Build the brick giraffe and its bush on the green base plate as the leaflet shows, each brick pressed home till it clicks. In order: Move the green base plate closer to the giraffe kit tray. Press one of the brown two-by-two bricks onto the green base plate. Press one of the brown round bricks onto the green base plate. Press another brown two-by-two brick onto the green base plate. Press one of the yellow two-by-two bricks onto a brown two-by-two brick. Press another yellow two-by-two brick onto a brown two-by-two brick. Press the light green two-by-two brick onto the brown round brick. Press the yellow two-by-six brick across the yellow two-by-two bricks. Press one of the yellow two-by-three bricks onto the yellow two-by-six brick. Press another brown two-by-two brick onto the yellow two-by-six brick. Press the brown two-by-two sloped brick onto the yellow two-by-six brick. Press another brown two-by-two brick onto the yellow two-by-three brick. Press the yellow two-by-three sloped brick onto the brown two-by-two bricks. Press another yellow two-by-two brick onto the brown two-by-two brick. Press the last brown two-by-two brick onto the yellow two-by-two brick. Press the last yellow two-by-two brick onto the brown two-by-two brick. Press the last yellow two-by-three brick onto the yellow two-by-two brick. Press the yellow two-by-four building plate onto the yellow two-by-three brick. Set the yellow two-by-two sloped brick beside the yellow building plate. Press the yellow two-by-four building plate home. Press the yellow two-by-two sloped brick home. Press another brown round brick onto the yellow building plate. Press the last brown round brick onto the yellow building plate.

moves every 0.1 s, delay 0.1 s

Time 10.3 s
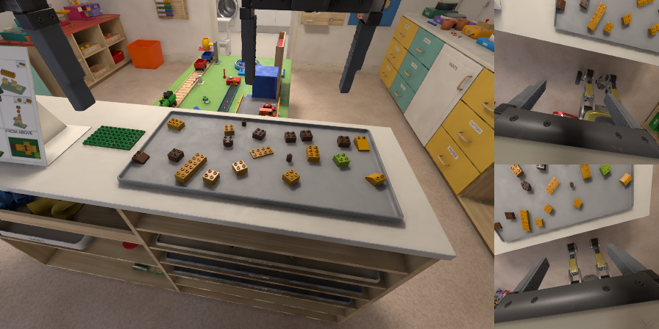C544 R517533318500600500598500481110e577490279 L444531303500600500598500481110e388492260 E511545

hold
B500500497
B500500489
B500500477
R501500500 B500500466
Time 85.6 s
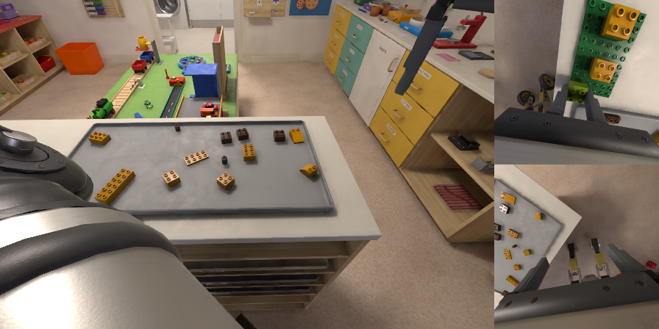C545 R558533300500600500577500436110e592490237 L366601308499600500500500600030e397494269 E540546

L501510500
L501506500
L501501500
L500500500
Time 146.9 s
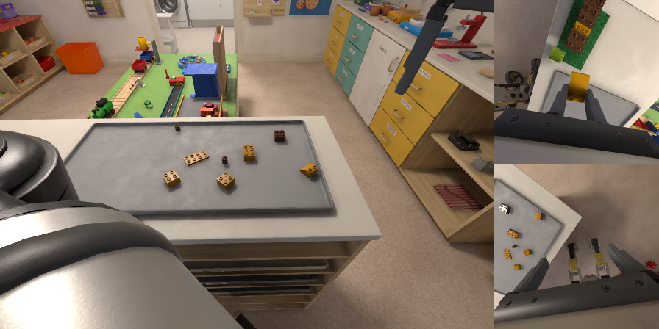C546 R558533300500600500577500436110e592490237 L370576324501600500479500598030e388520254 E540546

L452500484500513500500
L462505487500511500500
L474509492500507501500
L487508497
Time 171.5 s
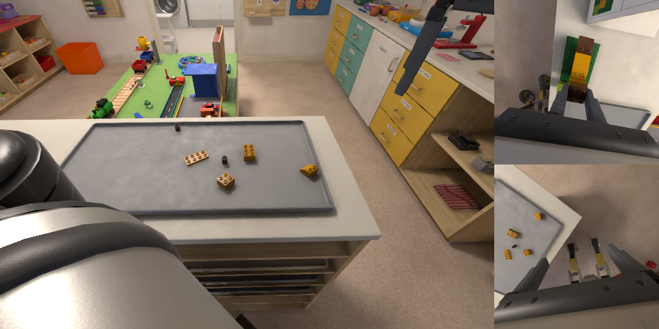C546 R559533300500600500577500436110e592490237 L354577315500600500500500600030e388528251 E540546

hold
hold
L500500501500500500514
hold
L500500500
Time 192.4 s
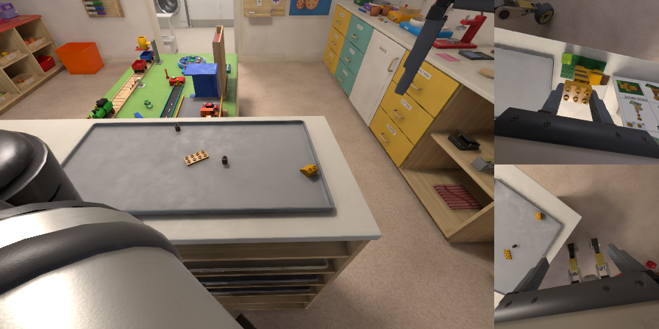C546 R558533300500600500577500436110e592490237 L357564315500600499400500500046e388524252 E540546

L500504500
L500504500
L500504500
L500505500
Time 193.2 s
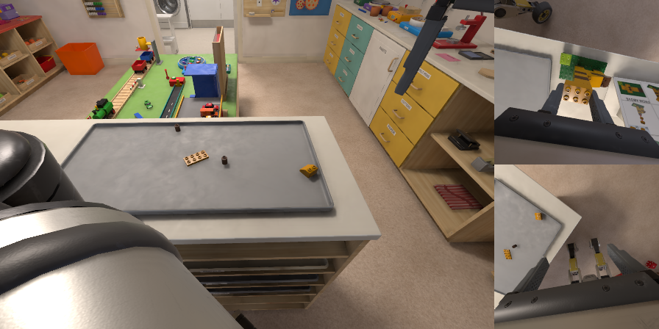C545 R558533300499600500577501436110e591490237 L356568315499600500400499500046e388525252 E540546

L499507500
L499501500
L500500500
L500500500
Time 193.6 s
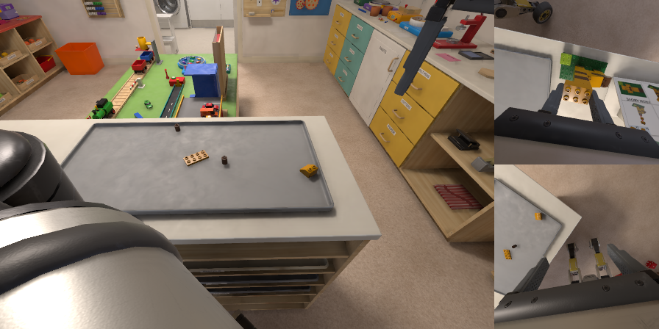C546 R559533300500600500577500436110e592490237 L356567315499600500400499500046e388525252 E540546

hold
hold
L500500500500500500514
hold
hold
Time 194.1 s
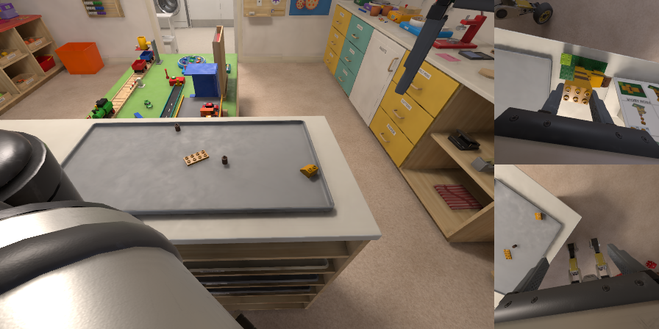C546 R559533300500600500577500436110e592490237 L357567315500600499400500500051e388525252 E540546

hold
L500493500
L500482500
L508477503500499500507e500493504
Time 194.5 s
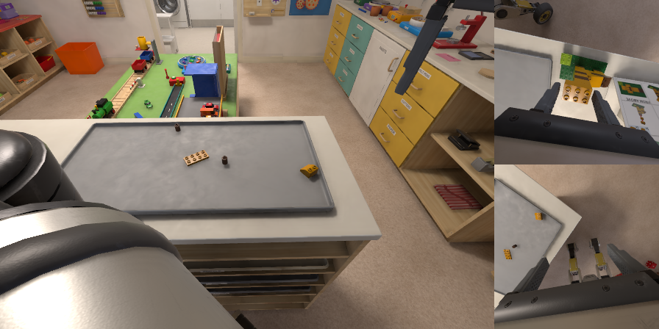C546 R558533300500600500577500436110e592490237 L357566315500600499400500500060e388524252 E540546

L523480508500497500500
L537487514500495500510
L545495517500494500500
L547503518500493499506
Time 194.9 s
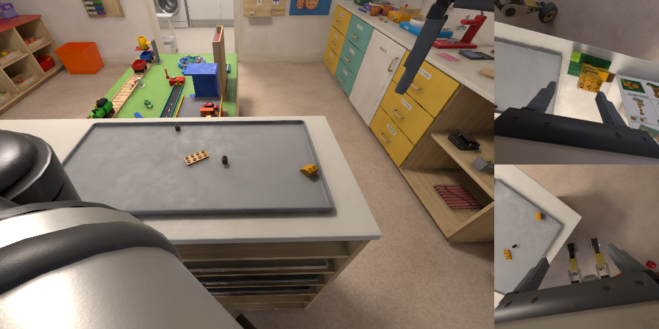C546 R559533300500600500577500436110e592490237 L366558319499600500400499496075e389521253 E540546

L547508517500493499500e498504509
L547512517500493499500e497507512
L547515518500493499500
L546517517500493500500
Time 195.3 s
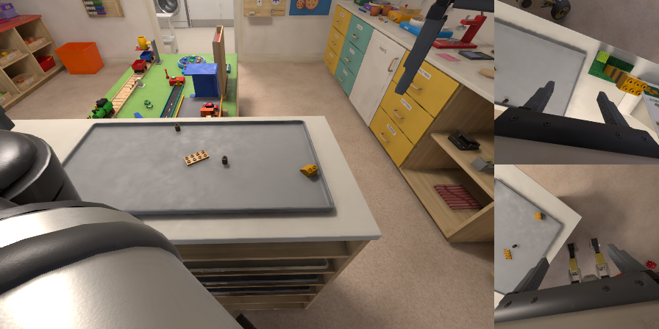C546 R558533300500600500577500436110e592490237 L386561326500600499401500485081e388523257 E540546

L545518517500494500500
L544520516500494499500
L544521516501493499500e500504525
L544520516501493500500e501505529
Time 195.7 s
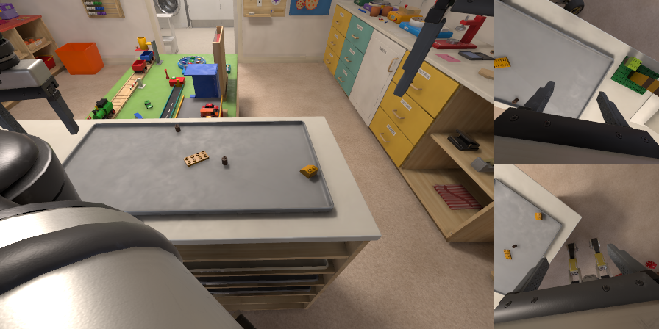C546 R558533300500600500577500436110e592490237 L406569334500600499403500476081e387523266 E540546

L544519517500493500500e503503534
L544520517500493500500e505504537
L544521517500493499500
L544520516500493499500
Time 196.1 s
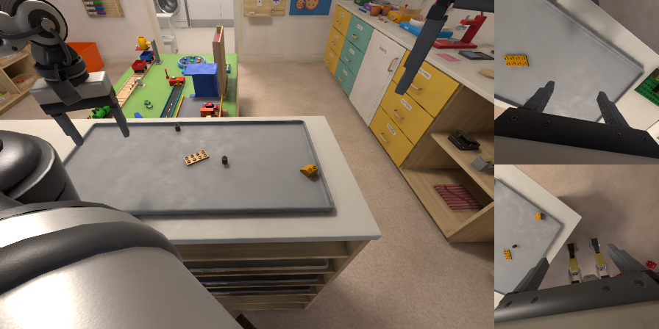C546 R558533300500600500577500436110e592490237 L426578342499600499406499466081e388524280 E540546

L544520516500493500500
L544520517501493500500
L544521517501493500500
L543520516500494500500
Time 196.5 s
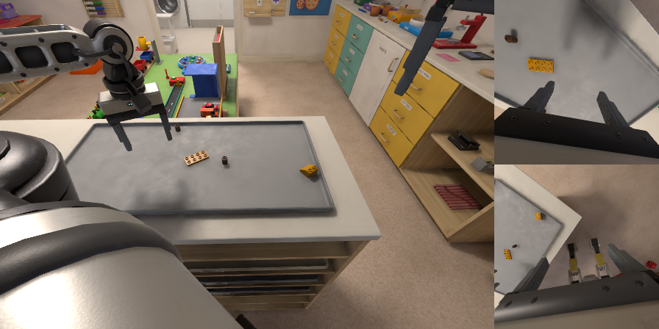C546 R558533300500600500577500436110e592490237 L445587349500600500410500456081e394527299 E540546

L541519515500494500500
L534518512501495499500
L523517509501497499500
L512513505500498500500
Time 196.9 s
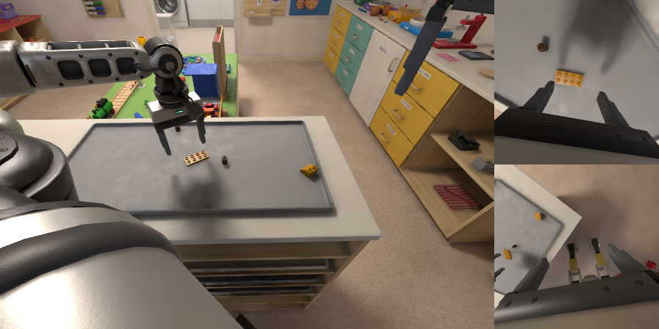C546 R558533300500600500577500436110e592490237 L463596356500600500415500448081e404531314 E540546

L505506502
hold
hold
hold
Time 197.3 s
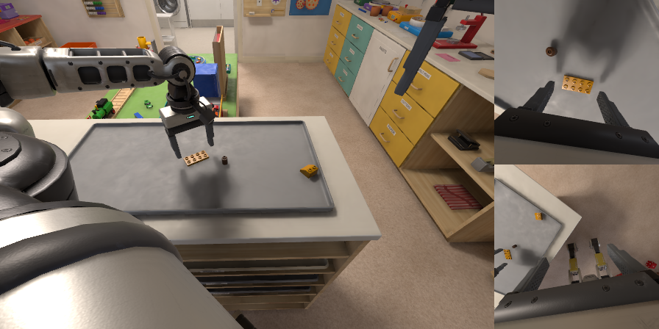C546 R559533300500600500577500436110e592490237 L466599357500600500416500446081e407533318 E540546

L499506500
L499511500
L499513500
L499513500
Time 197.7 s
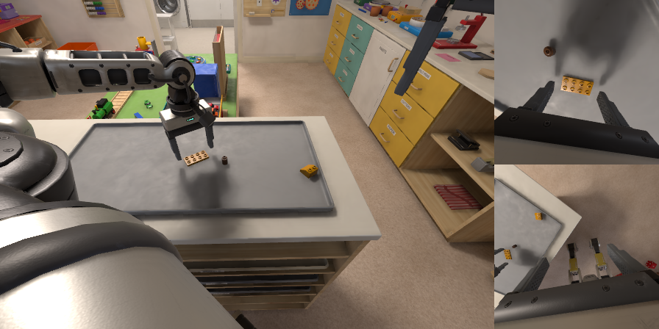C546 R559533300500600500577500436110e592490237 L466602357500600500415500447081e407533318 E540546

L499512500
L499509500
L499505500
hold
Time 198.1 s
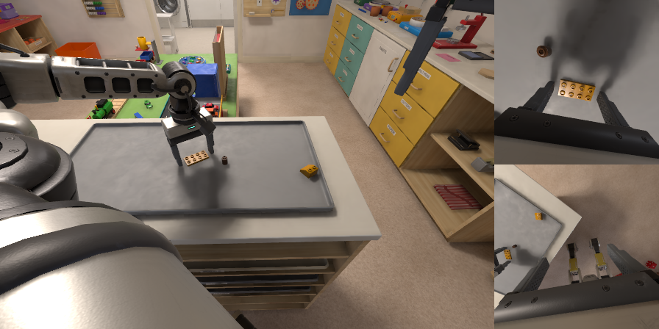C546 R559533300500600500577500436110e592490237 L466607357500600500415500447081e408534318 E540546

hold
hold
L500500500500499500460
L500500500500499500460
L500500500500500500460
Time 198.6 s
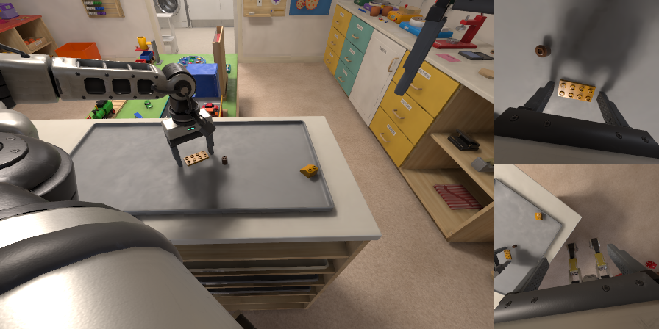C546 R559533300500600500577500436110e592490237 L465607357500600500416500446081e408534318 E540546

hold
hold
L500500500500500500460
L500500500500500500490
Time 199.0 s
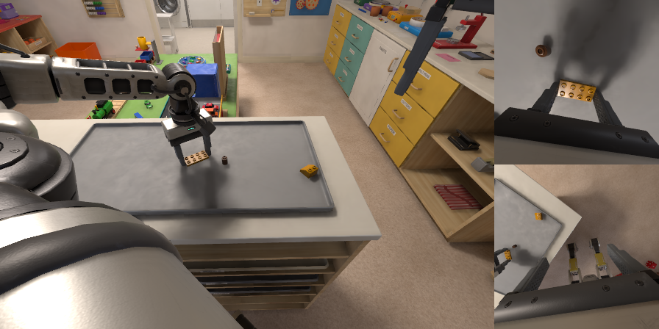C546 R559533300500600500577500436110e592490237 L465607357500600500416500446063e408534318 E540546

L500500500500500500490
L500500500500500500490
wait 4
L500488500
L498475499
L487469496500497500500
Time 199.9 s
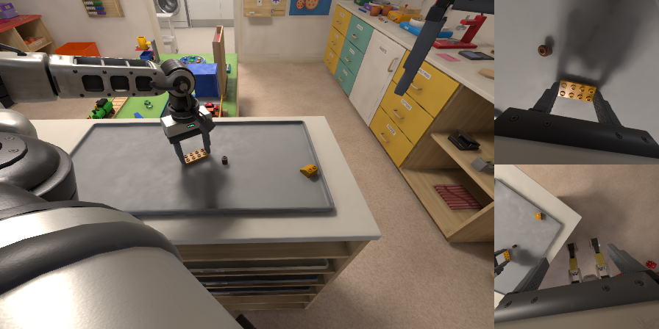C546 R559533300500600500577500436110e592490237 L465604357500600500416500446063e407533318 E540546

L474470491500493500500
L464473487500490500500e475489468
L458477484500489500500e475490462
L456479484500488500500e477490459
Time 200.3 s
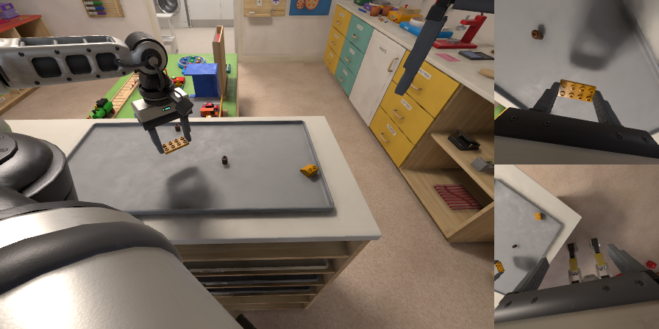C546 R559533300500600500577500436110e592490237 L453591352500600500422500437063e399529308 E540546

L456479484499488500500e481491460
L456479483499489500500e484492459
L456480484500489500500e487493459
L456479484500488500500e490495460
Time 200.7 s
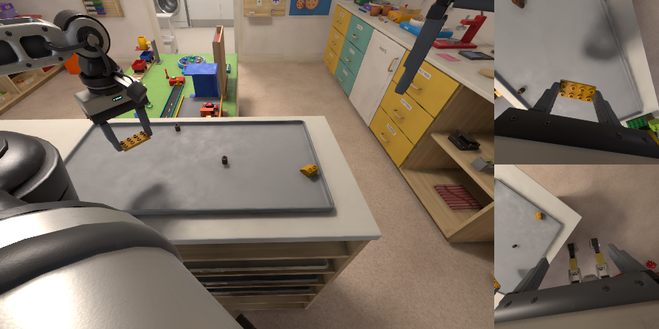C546 R558533300500600500577500436110e592490237 L433581345500600500435500424063e391525289 E540546

L456479484499488501500e493496464
L456479484500488501500e496495466
L456479484500488500500e497497466
L455479484500488500500
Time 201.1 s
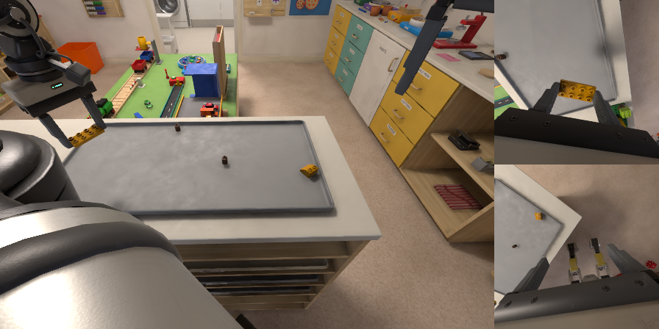C546 R558533300500600500577500436110e592490237 L414572337500600500450500413063e387523272 E540546

L455479484500488500500
L456480484499488501500
L456481484499489501500e502496482
L455483484500489500500e502498484
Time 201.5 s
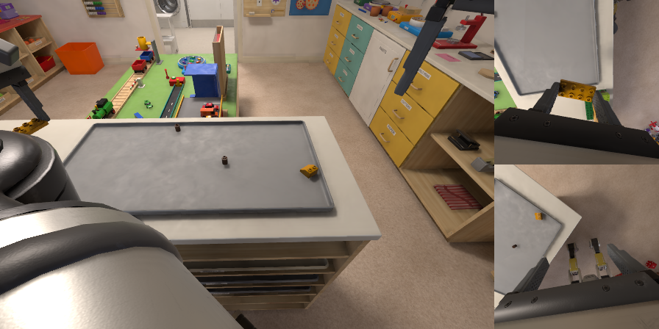C546 R559533300500600500577500436110e592490237 L394563330500600500467500406063e388520260 E540546

L454485484500488500500e502497487
L453488483500488501500
L452491483500488501500
L453495483500488501500
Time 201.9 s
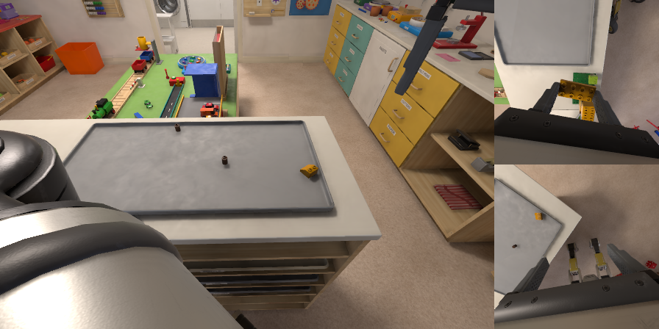C546 R559533300500600500577500436110e592490237 L374557323500600500484500401063e389519254 E540546

L455500483500489501500
L464505487500492500500
L475509491500495500500
L487508496500497501500e499506500
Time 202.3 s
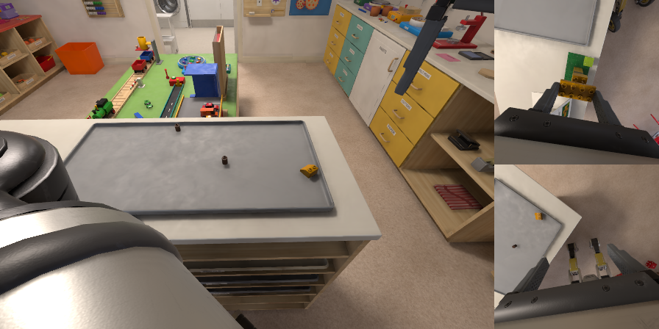C546 R559533300500600500577500436110e592490237 L356557316501600500498500400063e389518253 E540546

L496504499
L501502501
hold
L500501500
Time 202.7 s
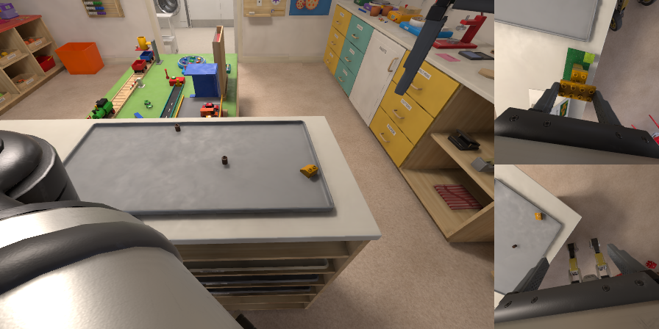C546 R559533300500600500577500436110e592490237 L354559315500600500500500400063e389519253 E540546

hold
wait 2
L500502500499500499500
L500503500
L500504500
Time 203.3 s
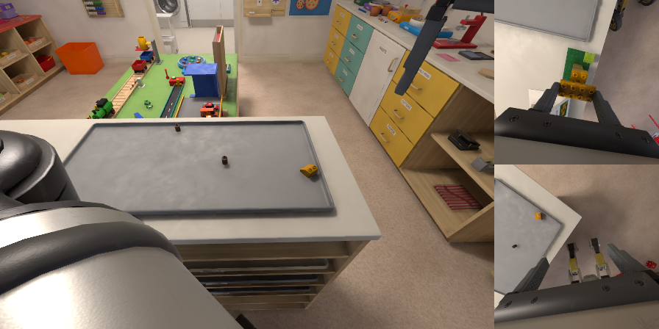C546 R559533300500600500577500436110e592490237 L354560315500600500500500400063e389520253 E540546

L500504500
L499504500
L500504500
L500504500
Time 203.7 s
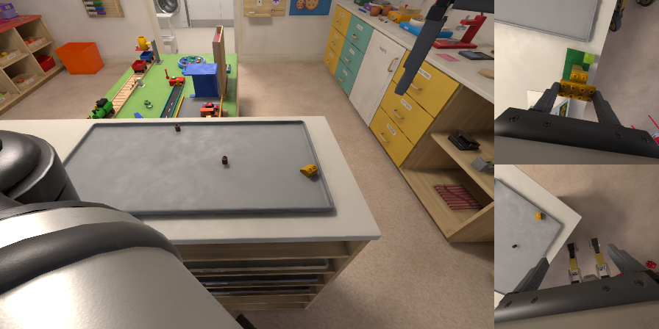C546 R558533300500600500577500436110e592490237 L354562315501600500500500400063e389520254 E540546

L500505500
L500510500
L500514500
L500514500
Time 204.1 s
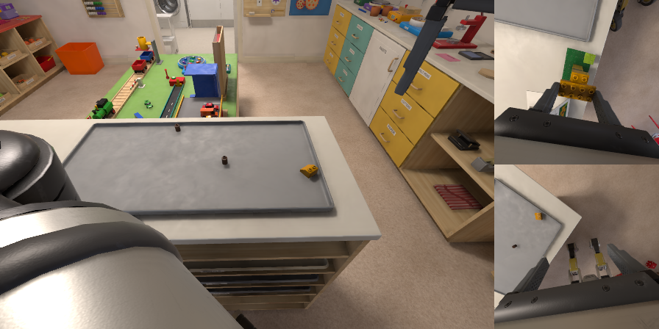C545 R558533300500600500577500436110e592490237 L354564315500600500500500400063e388521253 E540546

L500511500
L500506500
L500500500
L500499500
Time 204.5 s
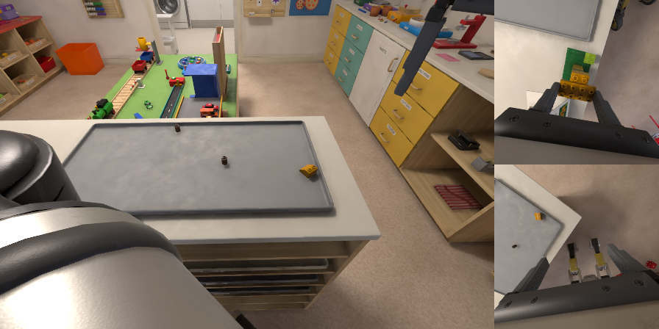C545 R558533300500600500577500436110e592490237 L354564315500600500500500400063e388521253 E540546

hold
hold
hold
L500499500500500500514
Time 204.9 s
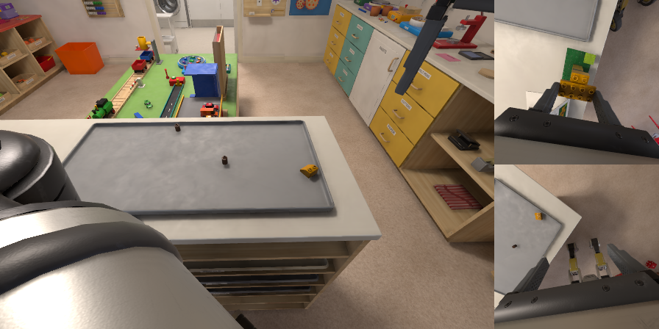C546 R559533300500600500577500436110e592490237 L354564315501600500500500400063e389521253 E540546

hold
hold
hold
L500498500
L500487500
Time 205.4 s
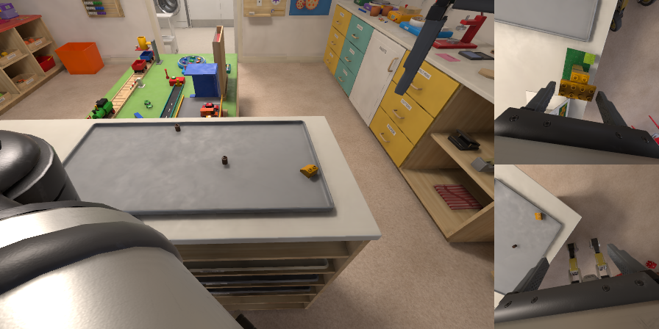C546 R558533300500600500577500436110e592490237 L354563315501600500500500400077e389521253 E540546

L503476501500501500490e501493503
L520477503500503500500
L537485505500505500486
L548494507500506500500
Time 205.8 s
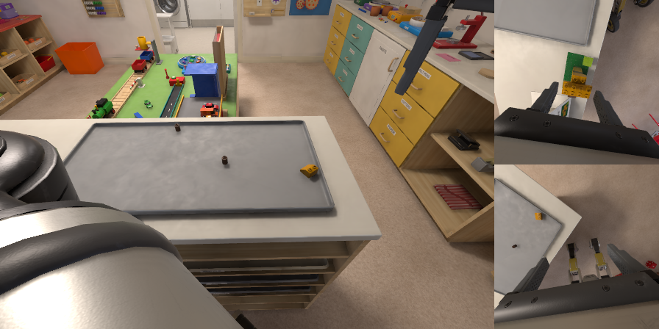C546 R559533300500600500577500436110e592490237 L360555316501600500497500400055e389518253 E540546

L553500509500507499494
L554506510500508499500
L554509511500508500500e498506504
L553512512500508499500
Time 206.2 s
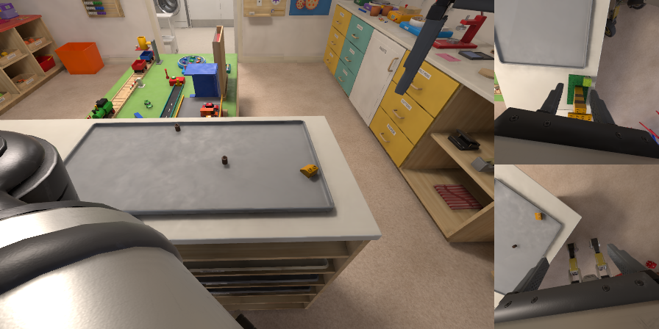C546 R559533300500600500577500436110e592490237 L383555320500600499486499401049e390517250 E540546

L553514513500508499500
L552516513500507499500
L552516513500507499500
L551516513500508499500e497504528
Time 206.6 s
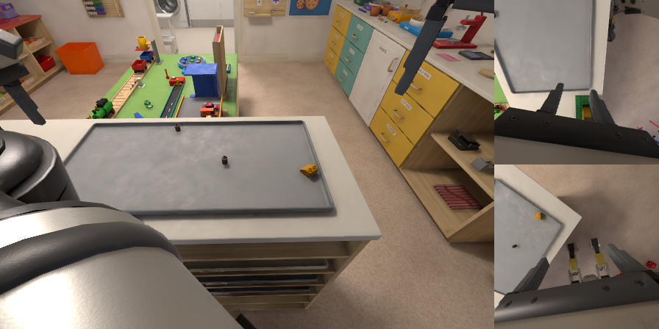C546 R558533300500600500577500436110e592490237 L406562326500600499475500403049e388519256 E540546

L551516513500508500500e498505534
L551517513500508500500
L551517513500508499500
L551516512500507499500
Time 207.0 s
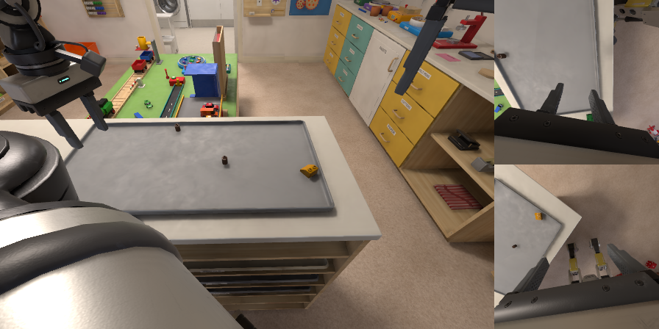C546 R558533300500600500577500436110e592490237 L428569332500600499463499407049e388520271 E540546

L551515511501507500500
L552514510501508500500
L552514509500508499500
L552514508500508499500
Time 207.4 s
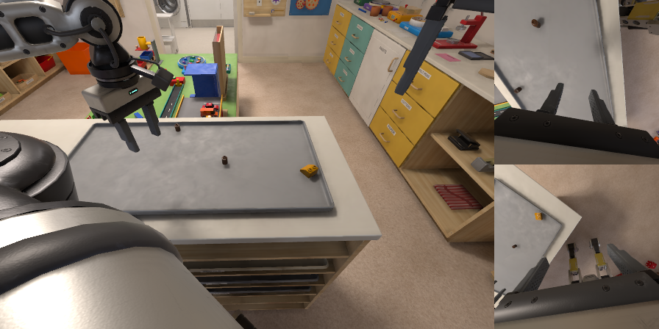C546 R559533300500600500577500436110e592490237 L451576337500600499452499412049e392521292 E540546

L553513506500507500500
L553512505500507500500
L553512504501508500500
L553512504501508499500
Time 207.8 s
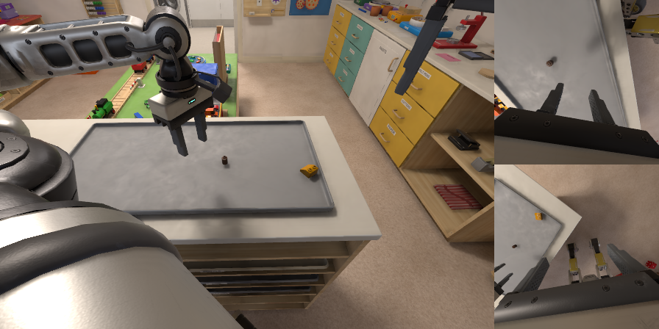C546 R558533300500600500577500436110e592490237 L474581340500600499443499418049e404530314 E540546

L554512504500508499500e545521535
L554512503500508500500e548516531
L554512503501508500500e551516526
L553512504501507500500
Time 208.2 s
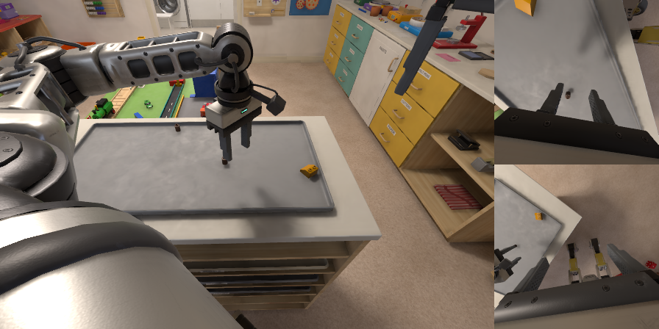C546 R558533300500600500577500436110e592490237 L498587341500600500433500426049e424539331 E540546

L553512504500507500500
L554511503500508499500
L554511503500508499500
L552512504501507499500
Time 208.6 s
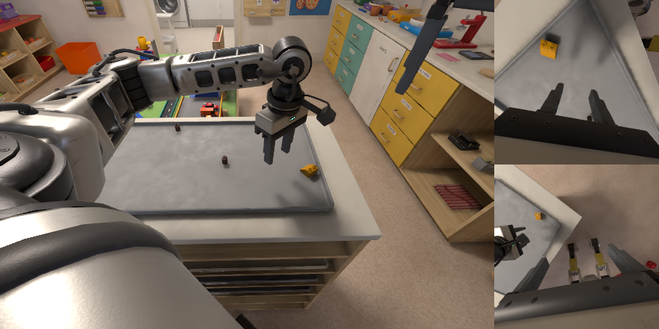C546 R558533300500600500577500436110e592490237 L522592343500600499425499434049e448545338 E540546

L548512504501507499500
L536513502500506499500
L523513502
L510509502501501500500
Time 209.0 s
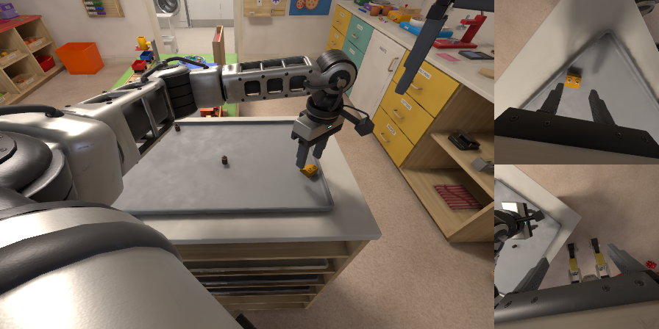C546 R558533300500600500577500436110e592490237 L540597344500600499419499441049e468549339 E540546

hold
L500500500
L500500500500500499500
hold
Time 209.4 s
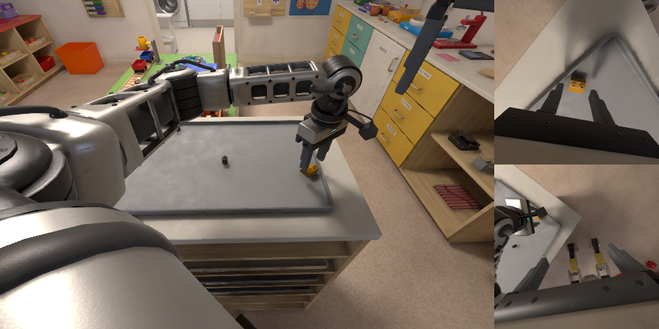C546 R558533300500600500577500436110e592490237 L542599345500600500419500441049e470549338 E540546

hold
L499505500
L498511501
L498512501
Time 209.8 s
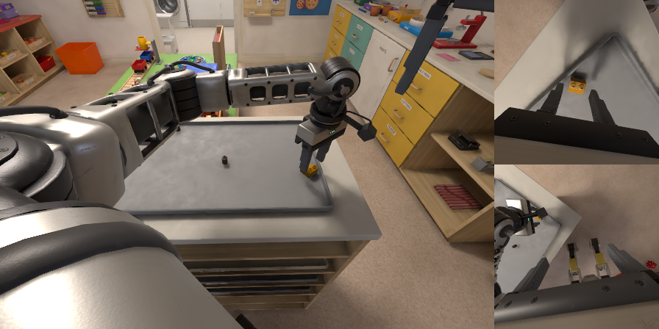C546 R559533300500600500577500436110e592490237 L542600345500600500419500441049e470550338 E540546

L499510501
hold
hold
hold
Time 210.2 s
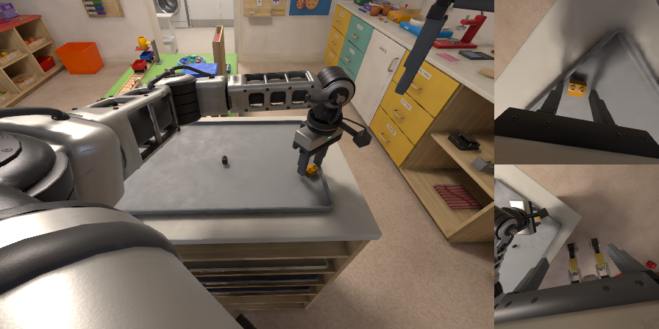C546 R559533300500600500577500436110e592490237 L541604345500600500419500441049e469551338 E540546

L500500500500500500460
L500500500500500500460
L500500500500500500466
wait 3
L500488500
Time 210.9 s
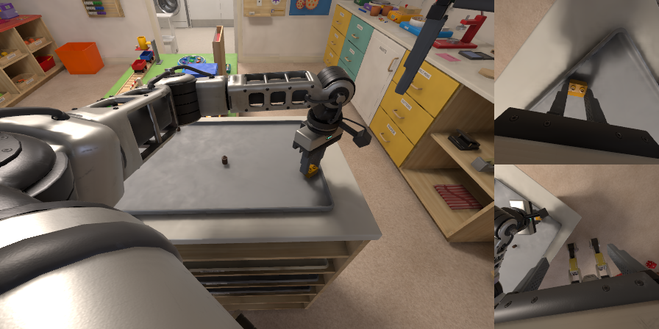C546 R559533300500600500577500436110e592490237 L541604345500600500419500441030e469551338 E540546

L498475500500501500500
L484471499500505500500
L468475498500510500500
L457481497500514500500
